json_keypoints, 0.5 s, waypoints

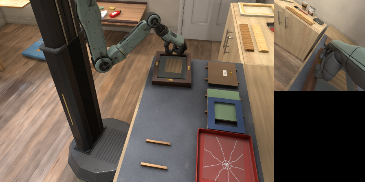R 422 282 64, 1 10 -100, 97 22 3, 14, tips 22 33 129, 23 78 131, 8 54 76, -13 51 67. Base. Camera 691 -870 831, -31 68 -67, 92 38 -4
{"arm": {"points": [420.7, 270.1, 183.4, 405.3, 278.1, 63.4, 438.3, 285.7, 64.5], "thumb": [22.4, 32.8, 129.3], "index": [23.2, 77.8, 131.2], "middle": [7.8, 53.8, 75.7], "ring": [-13.4, 51.4, 67.0]}, "base": [0.0, 0.0, 0.000]}

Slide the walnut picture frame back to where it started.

{"arm": {"points": [423.2, 257.7, 198.2, 412.9, 274.4, 79.4, 432.4, 278.9, 80.0], "thumb": [22.4, 38.2, 126.8], "index": [24.2, 70.8, 128.2], "middle": [7.9, 53.1, 76.5], "ring": [-13.4, 50.6, 67.6]}, "base": [0.2, 0.0, 0.000]}
